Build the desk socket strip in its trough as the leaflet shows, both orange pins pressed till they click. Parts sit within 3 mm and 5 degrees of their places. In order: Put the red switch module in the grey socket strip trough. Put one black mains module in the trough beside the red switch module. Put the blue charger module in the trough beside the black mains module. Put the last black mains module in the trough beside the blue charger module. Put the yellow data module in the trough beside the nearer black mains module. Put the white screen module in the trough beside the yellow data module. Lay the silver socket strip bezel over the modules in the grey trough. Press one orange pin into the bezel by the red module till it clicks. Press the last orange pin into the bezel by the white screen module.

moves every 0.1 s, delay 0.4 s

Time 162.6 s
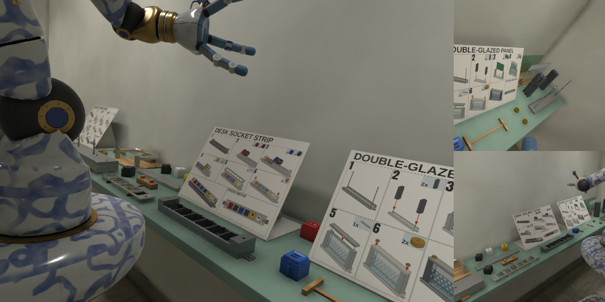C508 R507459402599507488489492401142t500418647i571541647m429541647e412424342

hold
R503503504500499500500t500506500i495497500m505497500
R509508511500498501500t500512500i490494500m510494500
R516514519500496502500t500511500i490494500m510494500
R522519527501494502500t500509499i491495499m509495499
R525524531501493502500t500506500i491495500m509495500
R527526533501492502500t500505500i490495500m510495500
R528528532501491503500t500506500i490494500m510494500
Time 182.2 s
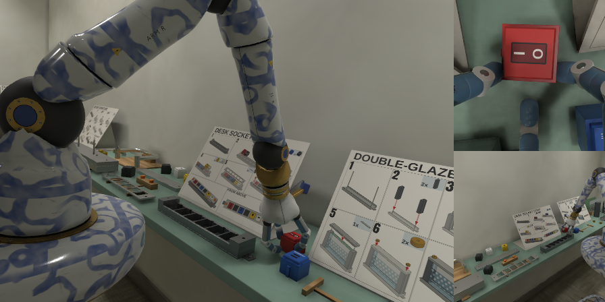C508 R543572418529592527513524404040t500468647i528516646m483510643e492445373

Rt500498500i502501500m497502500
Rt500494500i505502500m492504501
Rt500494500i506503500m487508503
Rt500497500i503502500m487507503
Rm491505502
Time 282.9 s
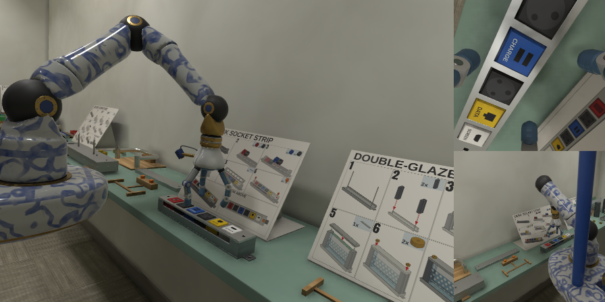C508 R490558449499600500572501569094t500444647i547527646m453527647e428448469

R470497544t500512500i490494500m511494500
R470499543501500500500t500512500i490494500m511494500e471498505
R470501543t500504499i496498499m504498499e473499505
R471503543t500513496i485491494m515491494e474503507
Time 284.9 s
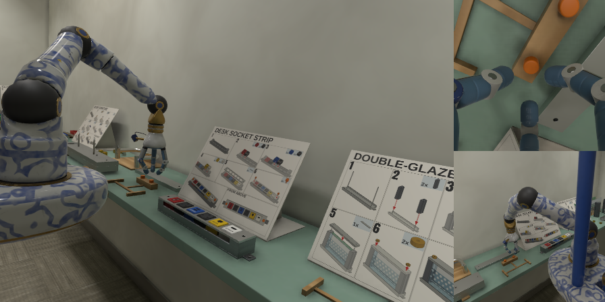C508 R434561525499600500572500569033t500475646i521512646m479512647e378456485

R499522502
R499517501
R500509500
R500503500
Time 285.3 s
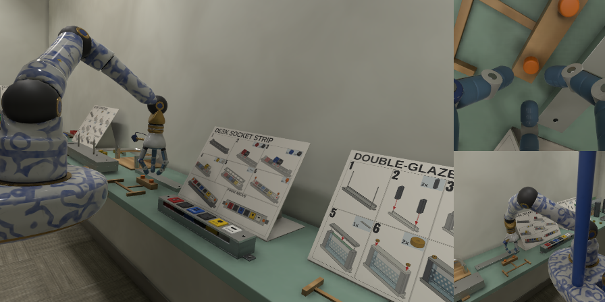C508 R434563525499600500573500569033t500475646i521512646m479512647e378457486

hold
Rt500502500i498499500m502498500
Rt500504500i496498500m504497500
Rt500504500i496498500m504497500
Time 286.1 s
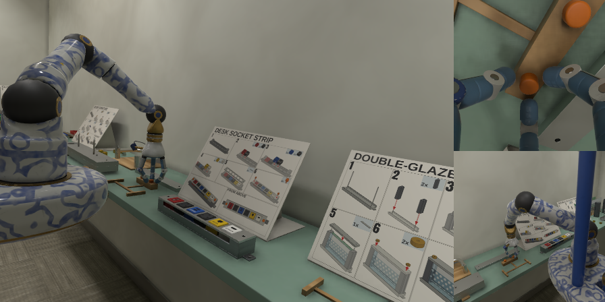C508 R434570526500600500572500569028t500478646i519511647m481511647e378461489

Rt500504500i496497500m505497500
Rt500500501i499500500m505497500
Rt500504498i494497497m506496497
Rt500512494i484491490m515491490
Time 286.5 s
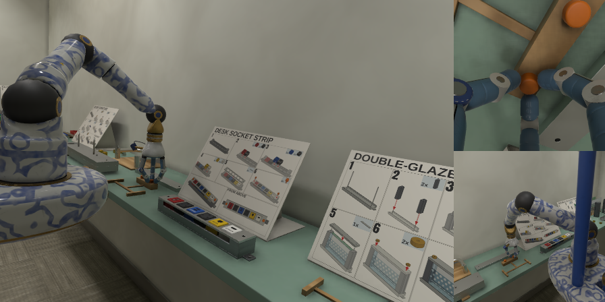C508 R434570526500600500572500569017t500483646i515509647m486508647e378461489

Rt500515491i480488487m518489486
R500499499t500514492i481489488m517490488
R500494499t500514493
R500488500
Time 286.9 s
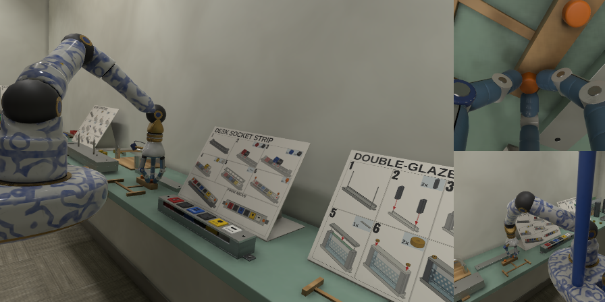C508 R434570526500600500572500569013t500484647i513508647m489506647e378461489

R500484500
R500482500
R500483500
R500487500
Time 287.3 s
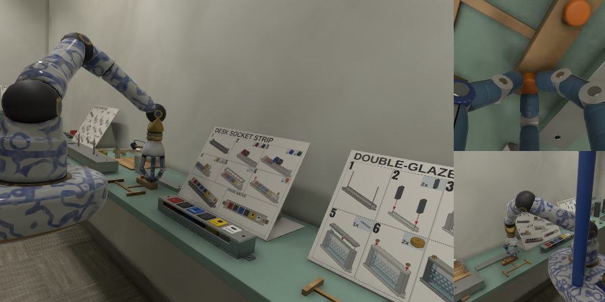C508 R434568526500600500573500569011t500485646i513507646m490506646e378460488

R500492500
hold
hold
hold
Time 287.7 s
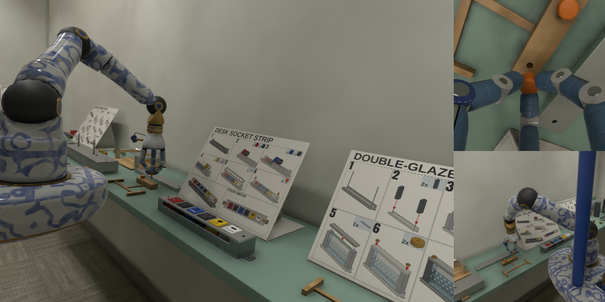C508 R434561526500600500572499569011t500485646i512507646m490506646e377457486

R504500492
R509499481
R514497470i482488489e511486492
R518497462
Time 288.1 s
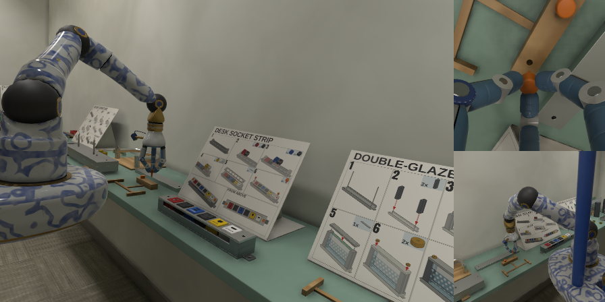C508 R434560526500600500573500569011t500485646i512507646m490506646e377456485

R521497457
R522497455t500515492i481488487
R522496455t500516491i480487486m518489487
R521496455t500518490i477486484m521488485
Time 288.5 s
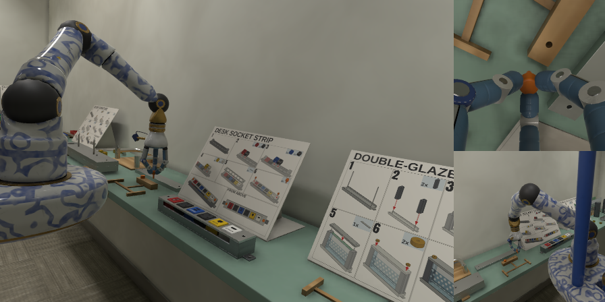C508 R439559517500600501572499569011t500485646i513507646m490506646e379453483

R522496454t500520489i475484482m523487483
R522496455
R521497457
R518497462e521492489
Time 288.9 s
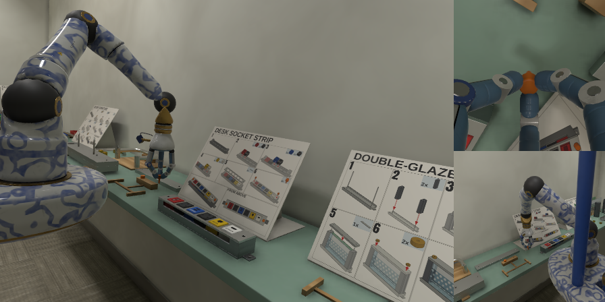C508 R449558498500600501572499569011t500485646i512507646m490506646e386446479

R514497470
R510498479499500500500
R505499490
hold
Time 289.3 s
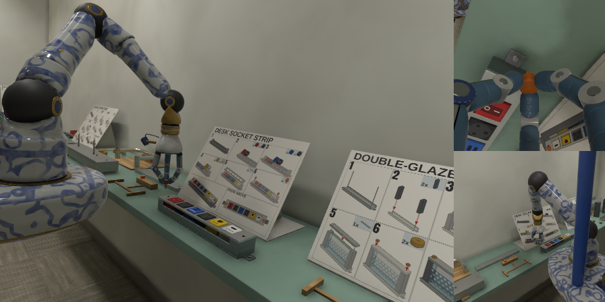C508 R458557480500600501572499569011t500485646i512507646m490506646e395442474

R500500500
hold
hold
R500503500
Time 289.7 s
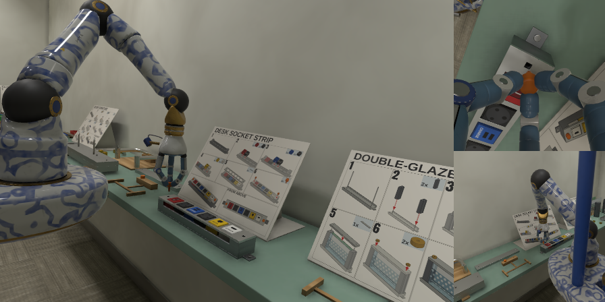C508 R462556472500600500572500569011t500485646i512507646m490506646e401440472

R499507500
R499509500
R500508499
R500507499
R500506500
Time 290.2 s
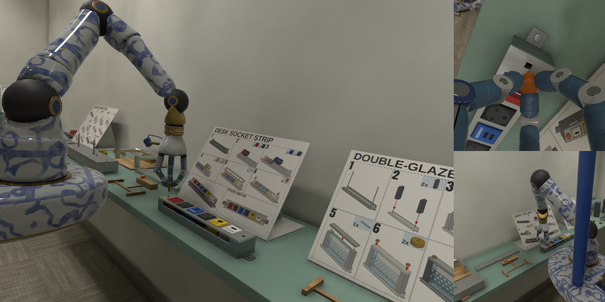C508 R462557472500600500572500569011t500485646i512507646m490506646e401440472

R500506500
R500505500i476484482m522486484
R500504500
hold
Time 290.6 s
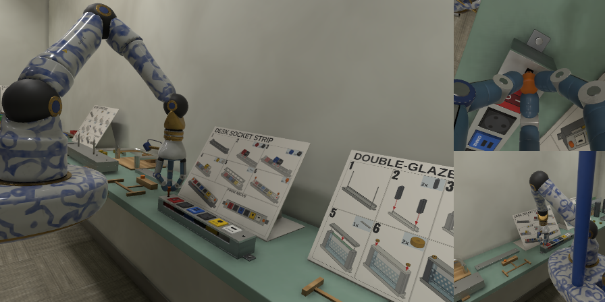C508 R462560472500600500573500569011t500485646i512507646m490506646e402442474

hold
hold
R499505500
R500508500
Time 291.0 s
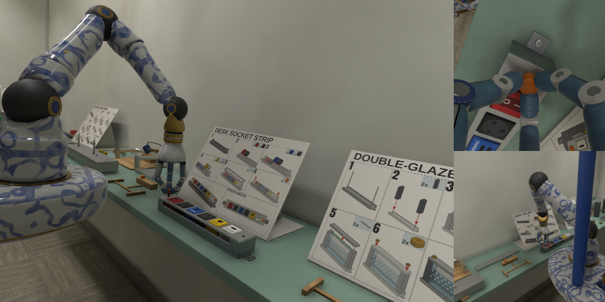C508 R462562472500600500572500569011t500485646i512507646m490505646e403443474

R500510500t501520488m522487484
R499511500
R499509500
R499506500t500519489i475486482m524486482
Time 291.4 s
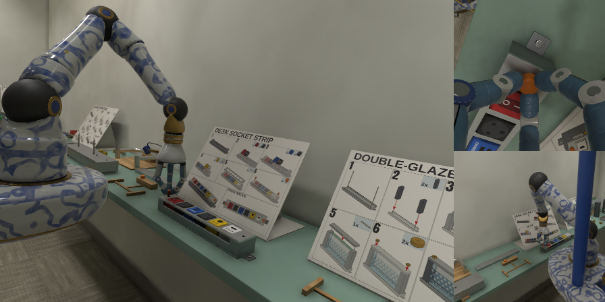C508 R462563472500600500573500569011t500485646i512507646m490505646e404443475

hold
hold
R499502500
R499498500
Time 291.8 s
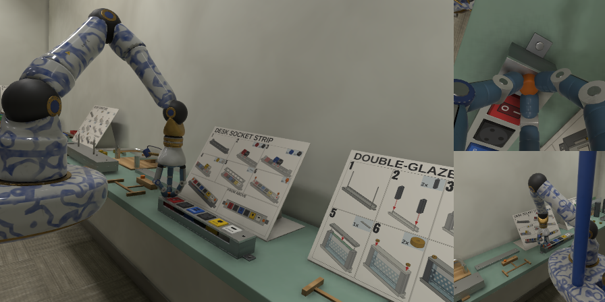C508 R462565472500600500573499569010t500485645i512507645m490506645e405444476

R499498500
R499498500
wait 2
Rt500510495i487492492m513492492
Rt500500499i499500500m501500500
Rt500499500i501500500m499500500
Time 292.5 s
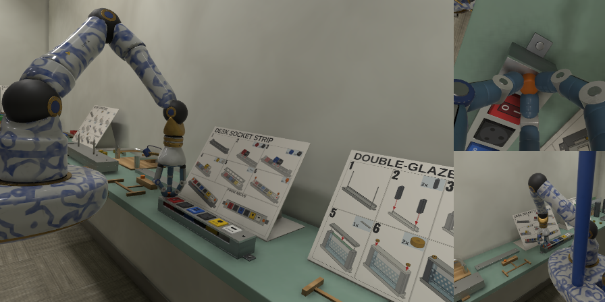C508 R462565472500600500572500569011t500485645i512507646m490506646e405444475

Rt500499500i501501500m499500500
Rt500498500i501500499m499500499
Rt500498500i502501499m499501499
Rt500491500i508504500m490506499
Rt500493501m488507500
Rt500495501i506503501m492505501
Rt500498501m497502501
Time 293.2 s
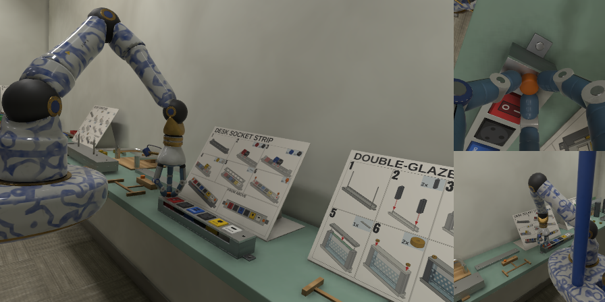C508 R462564472500600500572500569016t500483645i514509646m487507647e404444475

hold
hold
R500490500
R499481502t500501500i500499500m500499500
